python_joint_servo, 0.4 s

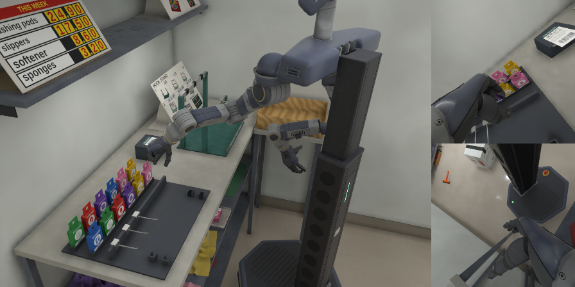R joints -18 -16 -14 90 -15 -109 -73, 147 -229 -22, -10 -90 -43, -49 42 -76, 96, tips 15 -12 123, 21 106 124, 4 106 125, -13 107 122, -28 104 102. L joints -16 52 91 109 -20 -84 -63, 397 452 169, 0 0 -100, -90 -43 0, 17, tips 15 -24 124, 15 -70 126, 6 -43 74, -10 -40 66, -22 -40 59. Torso joints 673. Base. Camera -536 1167 944, 58 -64 -51, -74 -68 1
right.servo_j([-0.316, -0.275, -0.239, 1.563, -0.268, -1.904, -1.276])
right.gripper.move(0.096)
right.move_thumb(0.015, -0.012, 0.123)
right.move_index(0.021, 0.106, 0.124)
right.move_middle(0.004, 0.106, 0.125)
right.move_ring(-0.013, 0.107, 0.122)
right.move_little(-0.028, 0.104, 0.102)
left.servo_j([-0.284, 0.902, 1.590, 1.909, -0.345, -1.470, -1.097])
left.gripper.move(0.017)
left.move_thumb(0.015, -0.024, 0.124)
left.move_index(0.015, -0.070, 0.126)
left.move_middle(0.006, -0.043, 0.074)
left.move_ring(-0.010, -0.040, 0.066)
left.move_little(-0.022, -0.040, 0.059)
torso.move(0.673)
base.move(0.000, 0.000, 0.000)

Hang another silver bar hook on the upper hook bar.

left.servo_j([0.099, 0.871, 1.508, 1.656, -0.262, -1.462, -1.258])
left.move_index(0.015, -0.069, 0.125)
left.move_little(-0.021, -0.039, 0.059)
